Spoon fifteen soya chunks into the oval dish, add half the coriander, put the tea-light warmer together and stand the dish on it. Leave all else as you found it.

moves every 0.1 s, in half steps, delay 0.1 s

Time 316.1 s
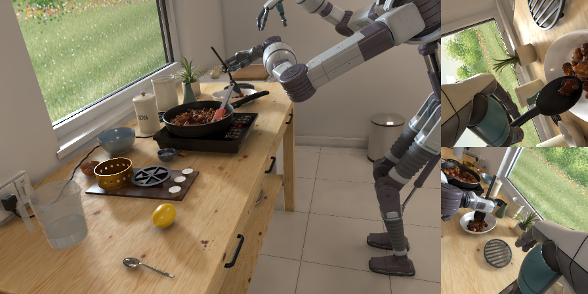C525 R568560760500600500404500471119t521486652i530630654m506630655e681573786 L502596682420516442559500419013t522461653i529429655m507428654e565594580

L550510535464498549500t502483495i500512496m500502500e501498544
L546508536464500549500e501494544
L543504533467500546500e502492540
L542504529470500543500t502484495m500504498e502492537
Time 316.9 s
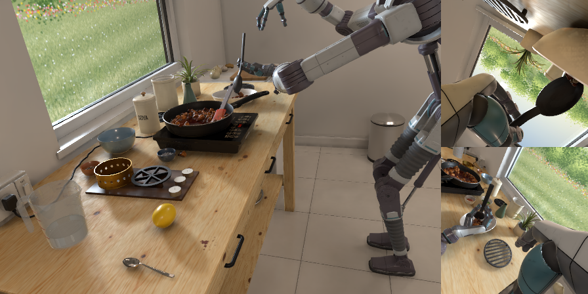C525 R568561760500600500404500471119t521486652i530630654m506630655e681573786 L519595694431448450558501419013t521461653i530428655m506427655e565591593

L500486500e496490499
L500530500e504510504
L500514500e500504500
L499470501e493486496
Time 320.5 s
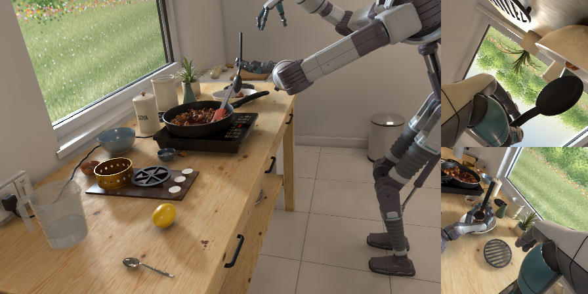C525 R568561760500600500404500471119t521486652i530630654m506630655e681573786 L515594691424466445559500419013t522461653i530428655m506427655e565592589

L458472471532500455500e492492466
L457472470532500455500e495494466
L461474471533500457500e496498470
L469478477533498457500e499502479
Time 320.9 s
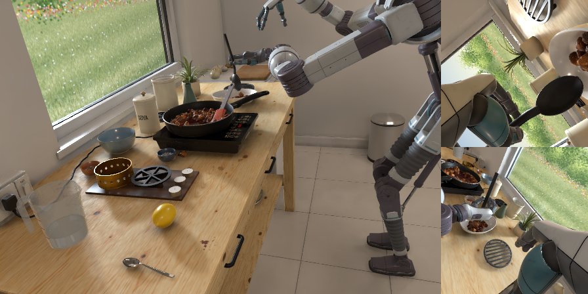C525 R568561760500600500404500471119t521486652i530630654m506630655e681573786 L506590685419505441559500419013t522461653i530428655m506427655e564591582

L485484487533498457500e502508493
L508492503533494459500e508514511
L534502517536492462500e515524530
L560512536536488465500e525532548
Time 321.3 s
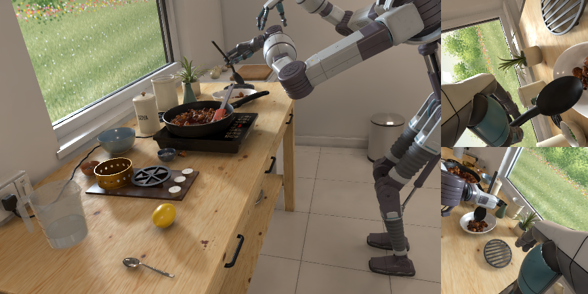C525 R568561760500600500404500471119t521486652i530630654m506630655e681573786 L505589683428542445561501421013t522461653i530428655m506427655e566594584

L577522545533486465500
L587524552532486467500t504484495i499513495
L590528552533484468500
L590528552534484467500
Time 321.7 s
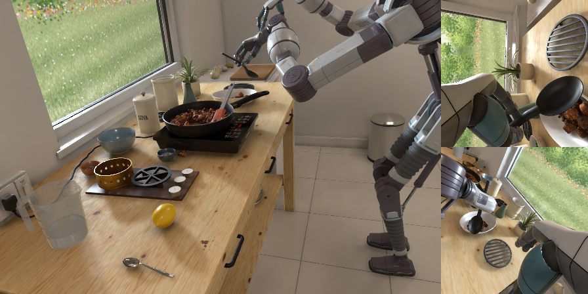C525 R568561760500600500404500471119t521486652i530630654m506630655e681573786 L522595693447571454569504428013t522461653i530428655m506427654e574603597

L588528551534484467500
L590530549533484468500
L588534548530482471500e559548552
L588538545527482474500e545538535
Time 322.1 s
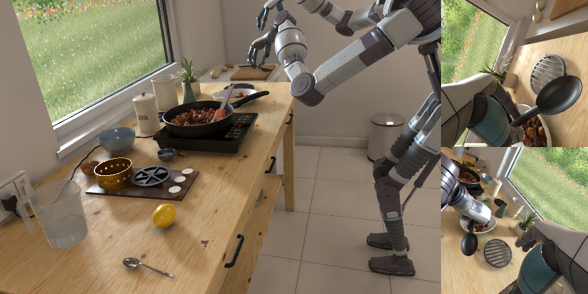C525 R568561760500600500404500471119t521486652i530630654m506630655e681573786 L542602704472591469578503437013t522461653i530428655m506427654e586614609

L587544541526480478500e522520512
L586550537523478483500e514514500
L586556534520476486500e516514499
L583562531517474489500e516516502
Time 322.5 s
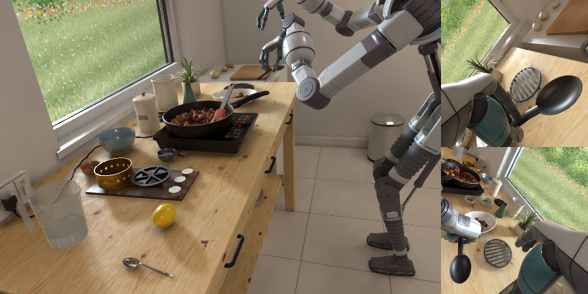C525 R568560760500600500404500471119t521486652i530630654m506630655e681573786 L561612713489598484587501450013t522461653i530428655m506427654e590619611

L577556528514476492500e514514503
L562546524510480493500e510508504
L544532516509486494500e501500501
L522516509e497498500
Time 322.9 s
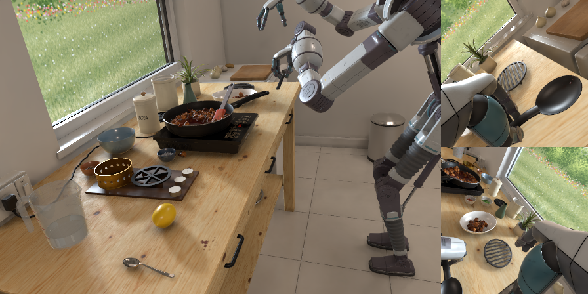C525 R568560760500600500404500471119t521486652i530630654m506630655e681573786 L576623719496600492594501465013t522461653i530428655m506427654e592620611

L507506502t502484496e499500499
hold
hold
hold
